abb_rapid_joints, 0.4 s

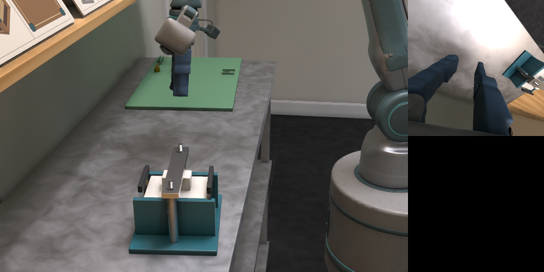R joints -26 11 97 11 68 -13, 464 259 152, -1 19 -98, -58 80 16, 37. Torso joints 16. Base. Camera -118 1296 574, 41 -81 -41, -90 -44 -2
MoveAbsJ [-26.0,10.6,97.2,10.8,67.9,-13.1], vmax, fine, tool0;
g_MoveTo 36.7;
Set_torso [16.2];
Set_base [0.0,0.0,0.0];

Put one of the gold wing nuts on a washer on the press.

MoveAbsJ [-13.8,10.9,99.2,9.5,63.0,-22.2], vmax, fine, tool0;
g_MoveTo 43.7;
